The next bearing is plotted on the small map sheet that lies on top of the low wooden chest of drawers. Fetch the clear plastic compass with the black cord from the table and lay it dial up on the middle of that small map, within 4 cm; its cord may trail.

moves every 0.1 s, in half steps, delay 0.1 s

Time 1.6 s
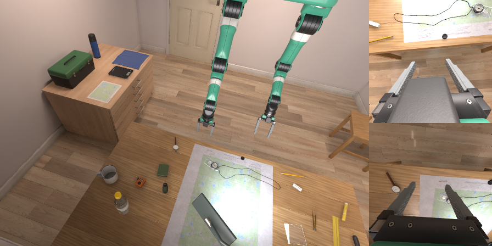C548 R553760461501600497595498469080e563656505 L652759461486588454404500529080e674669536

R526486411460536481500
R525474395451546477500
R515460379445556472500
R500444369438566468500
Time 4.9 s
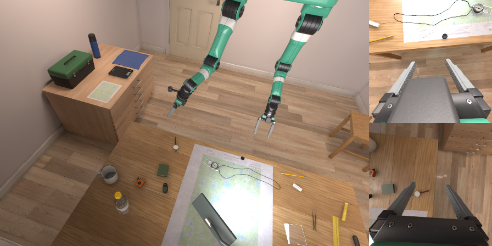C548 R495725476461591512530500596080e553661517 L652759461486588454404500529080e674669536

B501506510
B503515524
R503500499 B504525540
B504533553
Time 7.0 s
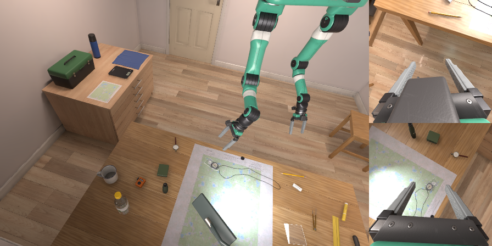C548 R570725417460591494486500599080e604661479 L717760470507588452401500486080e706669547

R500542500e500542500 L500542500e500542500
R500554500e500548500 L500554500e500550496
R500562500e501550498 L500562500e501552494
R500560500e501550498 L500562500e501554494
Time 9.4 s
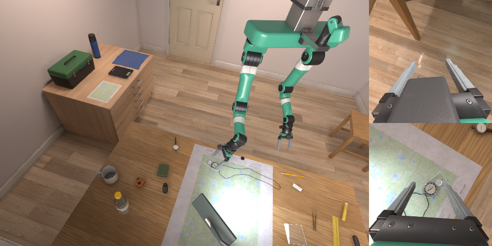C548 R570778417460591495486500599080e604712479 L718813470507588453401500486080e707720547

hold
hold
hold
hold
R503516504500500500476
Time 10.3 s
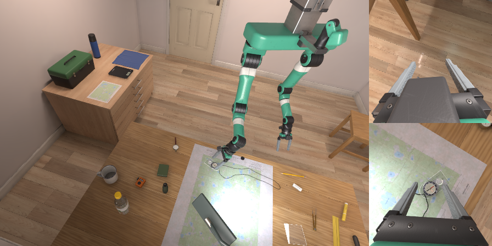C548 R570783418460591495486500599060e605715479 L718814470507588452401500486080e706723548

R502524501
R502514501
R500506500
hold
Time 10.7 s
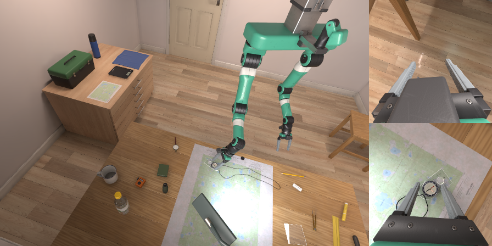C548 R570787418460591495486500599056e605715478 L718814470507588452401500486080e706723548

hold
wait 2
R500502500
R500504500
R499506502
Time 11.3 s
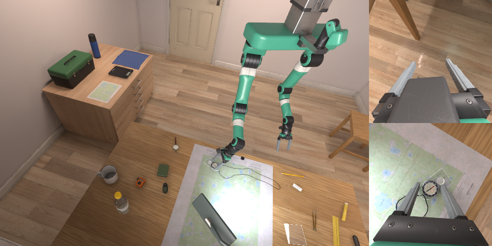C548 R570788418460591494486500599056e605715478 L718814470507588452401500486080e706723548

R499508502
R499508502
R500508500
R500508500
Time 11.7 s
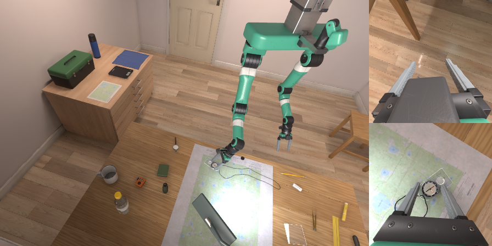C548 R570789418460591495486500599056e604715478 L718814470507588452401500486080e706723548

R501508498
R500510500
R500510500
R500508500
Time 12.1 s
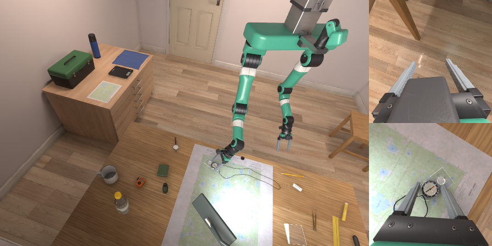C548 R570791418460591495486500599056e604714477 L718814470507588452401500486080e706723548

R500508500
R500500500
hold
hold
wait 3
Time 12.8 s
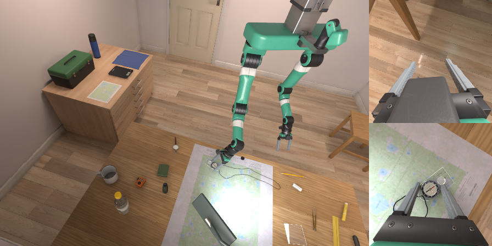C548 R570791418460591494486500599056e604714477 L718814470507588452401500486080e706723547

R499500502
R499500502500498500464
hold
hold
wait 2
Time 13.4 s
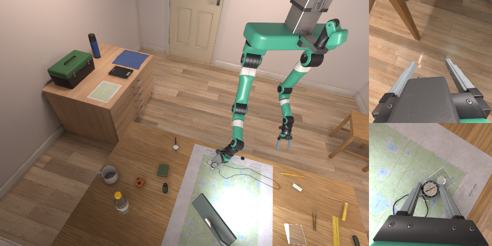C548 R570791418460591494485500599048e604715478 L718814470507588452401500486080e706723548

hold
hold
hold
hold
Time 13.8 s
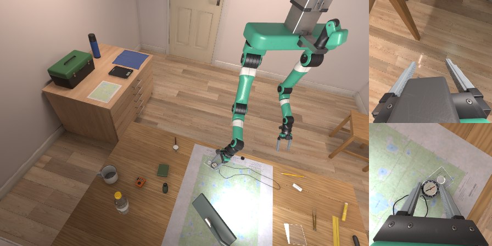C548 R570791418460591494485500599048e604715478 L718814470507588452401500486080e706723548

hold
hold
hold
hold
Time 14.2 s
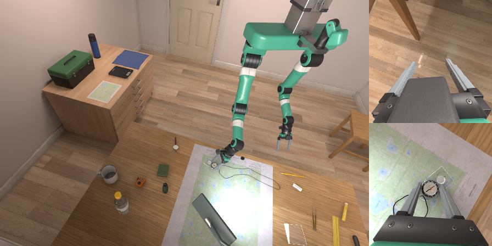C548 R570791418460591494485500599048e604715478 L718814470507588452401500486080e706723548

hold
R500494500
R500486500
R501470498
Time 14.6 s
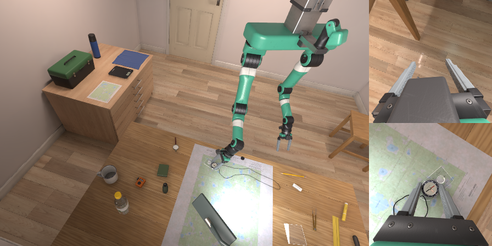C548 R570791418460591494485500599046e604715478 L718814470507588452401500486080e706723547

R499454497
R499436493
R498418490
R496398480
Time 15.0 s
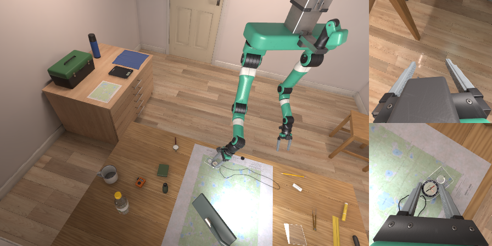C548 R570784418460591494485500599046e605716479 L718814470507588452401500486080e706723547

R494382471
R493374459
R493372453
R492374446
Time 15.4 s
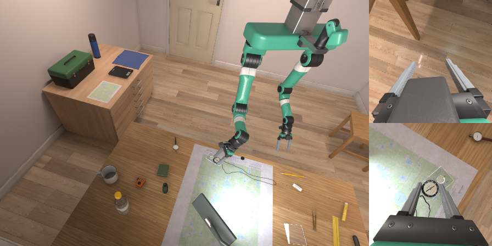C548 R569765413460591494485501599046e604713476 L718814470507588452401500486080e706723547

R491376443
R491376440
R490378438
R490378438
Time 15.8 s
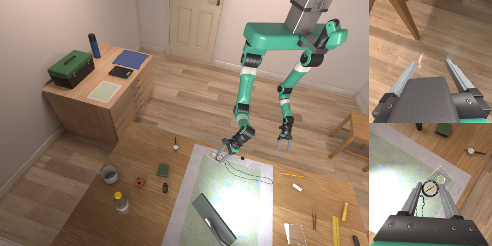C548 R568744404460591494485500599046e602703463 L718814470507588452401500486080e706723548

R490378438
R491376440
R491374445
R494372451
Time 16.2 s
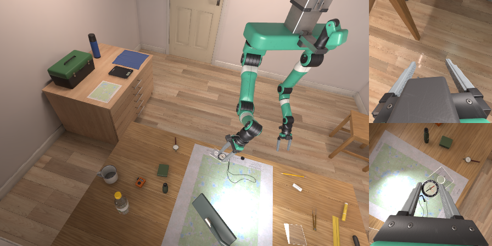C548 R566722393460591494485500599046e600687451 L718814470507588452401500486080e706723548

R494370457
R496368467
R496368476
R497378483497500501500
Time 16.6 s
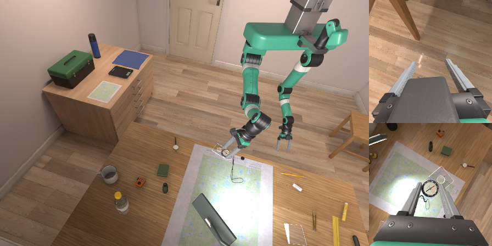C548 R565700385460591494485500599046e599666442 L718814470507588452401500486080e706723548

R497392488495498502500
R496414489494498504500
R497432492494498504500
R496452494495498502500
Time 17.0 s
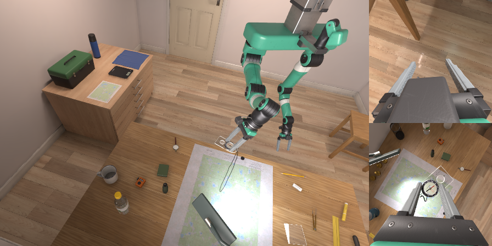C548 R564681383459591492485502599046e599649441 L718814470507588452401500486080e706723548

R497468496495498502500
hold
R500494500
hold
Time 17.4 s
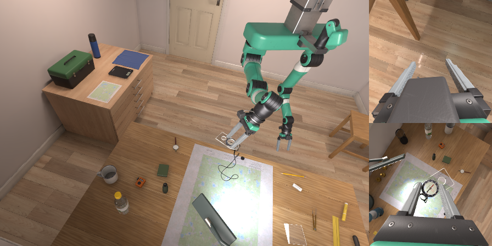C548 R564674382458590489484505599047e599645441 L717814470507588452401500486080e706723548

hold
R500500500
hold
hold
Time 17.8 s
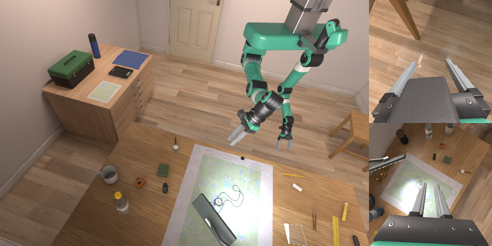C548 R564674382458590489484505599020e599645441 L718814470507588452401500486080e706723547

hold
hold
hold
hold
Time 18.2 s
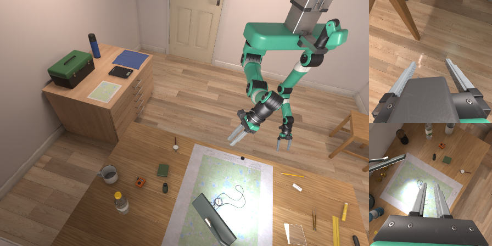C548 R564674382458590489484505599020e599645441 L718814470507588452401500486080e706723547

hold
hold
hold
hold
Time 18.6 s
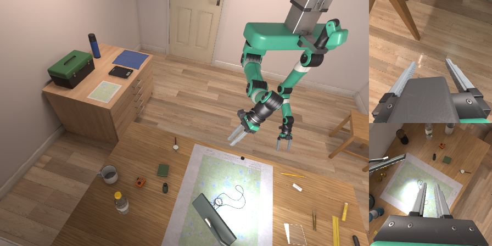C548 R564674382458590489484505599020e599645441 L718814470507588452401500486080e706723547

hold
hold
hold
hold
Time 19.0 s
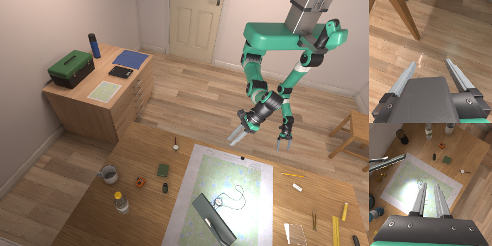C548 R564674382458590489484505599020e599645441 L718814470507588452401500486080e706723547

hold
hold
hold
hold
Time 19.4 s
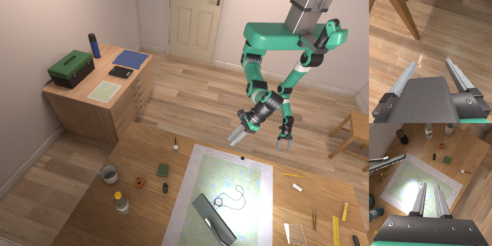C548 R564674382458590489484505599020e599645441 L718814470507588452401500486080e706723547

hold
hold
hold
B498497506
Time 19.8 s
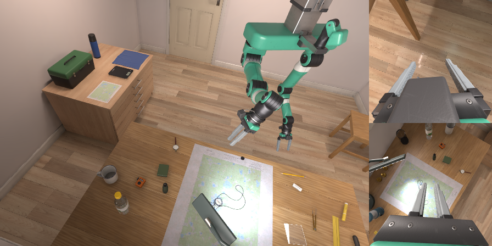C548 R564674382458590489484505599020e599645441 L718814470507588452401500486080e706723547

B494493518
B489488531
B485483543
B481478553
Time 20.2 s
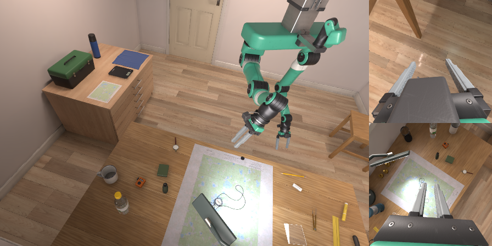C548 R569674378459590486477505597020e600644440 L717814476510588453402500479080e702723552

B479474561
B477472568
B476470573
B475469576
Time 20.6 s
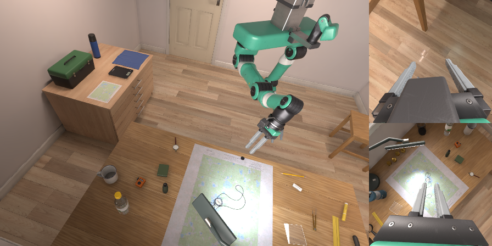C548 R586674371462590478459505591020e604644437 L712814495519588456408500461080e684723566

B475468576
B475469574
B476471569
B479474563
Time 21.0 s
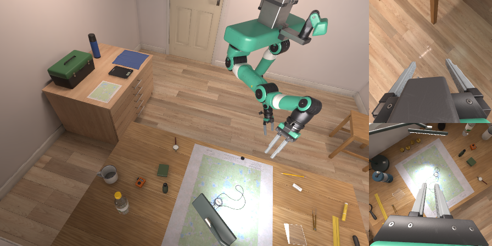C548 R606674366468590470440504580020e609644435 L701814516528588461419500441080e658723578

B482478555
B485482546
B488486535
B492491522
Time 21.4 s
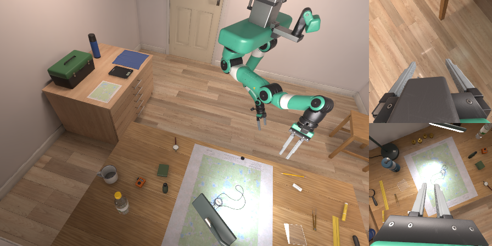C548 R620674366472590466429504570020e614644434 L692814528533588465428500430080e638723584

B497496509
hold
hold
hold
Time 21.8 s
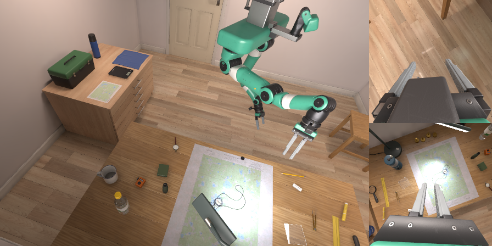C548 R624674366474590465426505567020e615644434 L690814530535588467431500427080e632723585

hold
hold
R492508489496498500540
R481516480491494500540
R463532471488492501540
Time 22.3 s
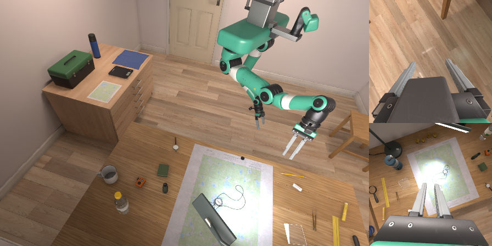C548 R623675365474589464425506566020e614645434 L690814531535588467431500427080e633723585

R445546472488490503540
R431566478491490505540
R420580487495490506532
R417590498501492507500
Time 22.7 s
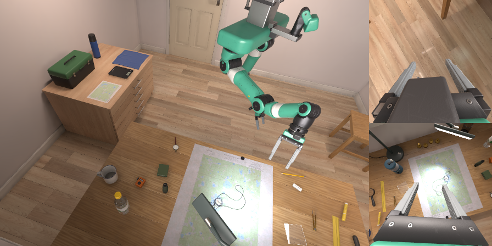C548 R616681361475587457422509562063e610660432 L690814531535588467431500427080e633723584

R418594506503492508500
R422598505503492508500
R425600500501492507500
R429602495499490506500
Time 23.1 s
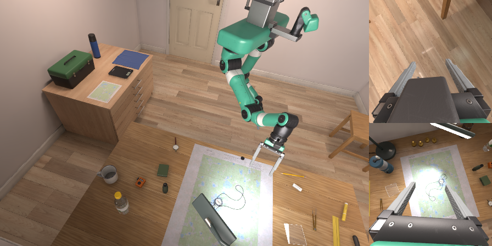C548 R600699361474586456418504557080e601678434 L690814531535588467431500427080e633723584

R431604492497490505500
R434604491495490506500
R437606488495488506500
R441608490495488506500
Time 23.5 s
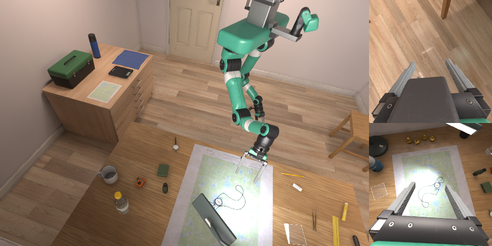C548 R588717360474584453415502552080e593691439 L690814531535588467431500427080e633723584

R445610490495488506500
R447612491495488506500
R451612492495490506500
R459602494
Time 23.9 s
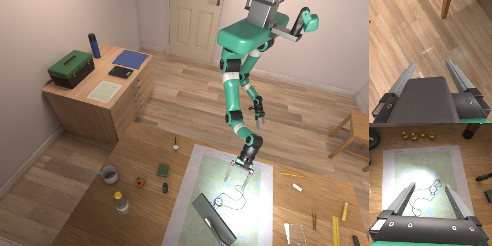C548 R578737358474582449411500546080e586701445 L690814531535588467431500427080e633723584

R468586494497496501500
R478564496
R486544498498498499500
R494524499
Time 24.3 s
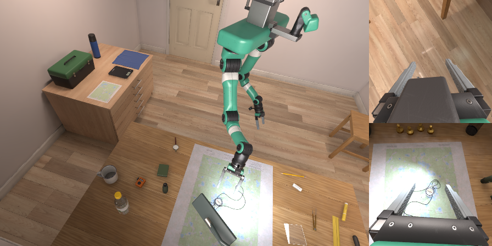C548 R573751357474581448410500544080e583705449 L689814531535588467431500427080e633723584

hold
hold
R500500500
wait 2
R500504500 L500504500
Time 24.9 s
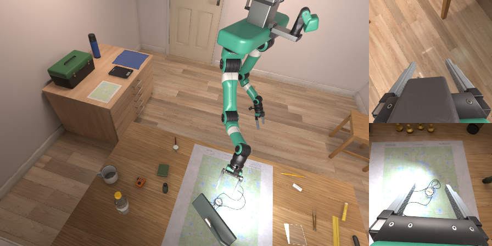C548 R572753357474581447410500544080e582706449 L690814531535588467431500427080e633723584

R500514500e500516500 L500514500e500514500
R500532500e500532500 L500532500e500532500
R500550500e500548500 L500548500e501548498
R500562500e500552500 L500562500e504554495
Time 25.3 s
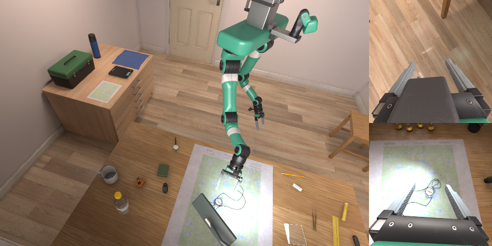C548 R572756357474581447410500544080e582708450 L690818531535588467431500427080e633725584

R500562500e500554500 L500564500e504554495
R500556500e500554500 L500558500e504554497
R500554500e500554500 L500552500e500552500
R500552500e500552500 L500550500e500552500
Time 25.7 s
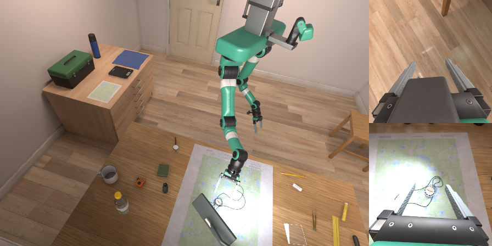C548 R572767357474581447410500544080e582717450 L690828531535588467431500427080e633735584

R500552500e500552500 L500552500e500552500
R500552500e500552500 L500552500e500552500
R500544500e500552500 L500546500e496552503
R500532500e500546500 L500532500e493544506
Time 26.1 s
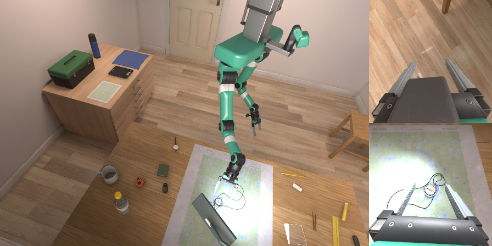C548 R572776357474581447410500544080e582726450 L690837531535588467431500427080e633744584

hold
hold
hold
hold
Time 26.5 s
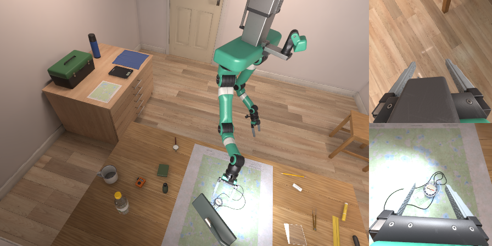C548 R572779357474581447410500544080e582732450 L690840531535588467431500427080e632749585

R496514498500498500476
R494526495500496500500
R494534495
R495532496500496500500
R498528499
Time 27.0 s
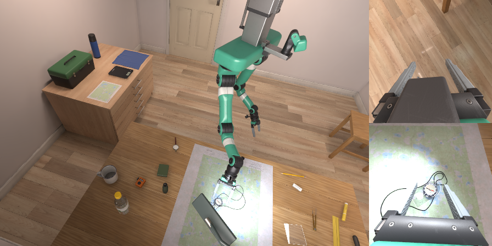C548 R571782356475581447409500542063e582732449 L689840531535588467431500427080e632749585

R500522500
hold
R500506500
hold
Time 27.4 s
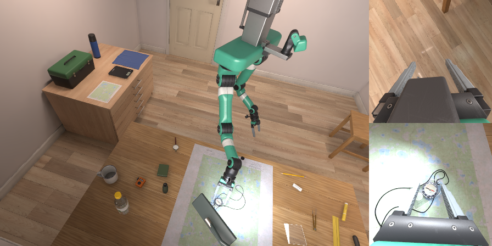C548 R571786356476581446409500541056e581732449 L689840531535588467431500427080e633749585

hold
R500502500
R500504500
R500508500
R500508500
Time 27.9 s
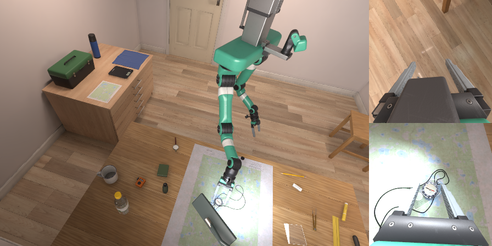C548 R571786356476581446409500541056e581732449 L689840531535588467431500427080e633749585

R500508500
R500508500
R500510500
R500510500
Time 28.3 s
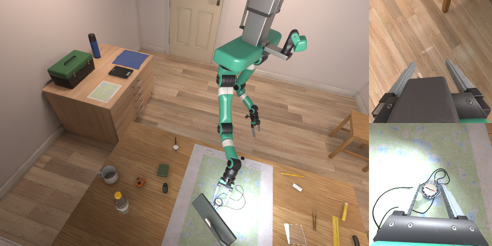C548 R571788356476581446409500541056e581732449 L690840531535588467431500427080e633749585

R500508500
R500508500
R500508500
R500510500
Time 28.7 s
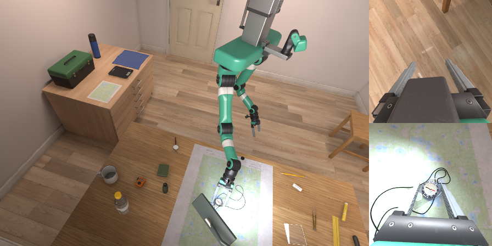C548 R571790356476581446409500541056e581731449 L690840531535588467431500427080e633749585

R500510500
R500508500
R502510501
R500500500
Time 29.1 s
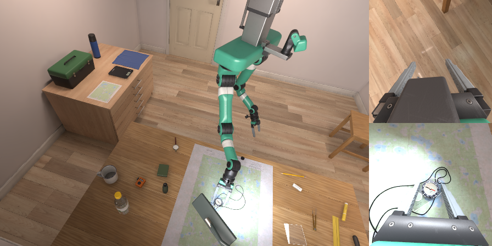C548 R571791356476581446409500541056e581731449 L689840531535588467431500427080e633749585

hold
hold
hold
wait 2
R502500501
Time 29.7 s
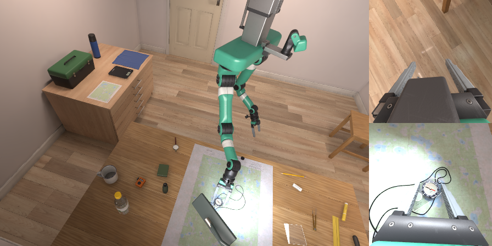C548 R571790356476581446409500541056e581731449 L689840531535588467431500427080e633749585

R502500501500500500464
hold
hold
hold
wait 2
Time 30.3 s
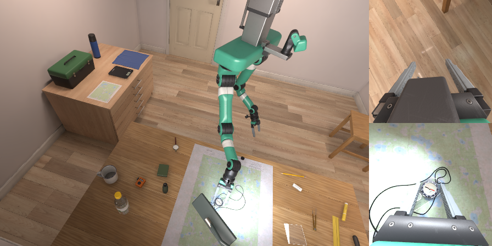C548 R571790356476581446409500541048e581731449 L689840531535588467431500427080e633749585

hold
hold
R499494502
R499486502
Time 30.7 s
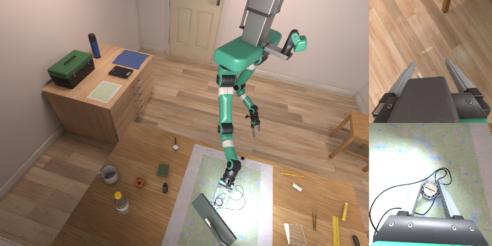C548 R571790356476581446409500541046e582731449 L689840531535588467431500427080e633749585

R500472500
R499456497
R498436495499500502500
R495420491
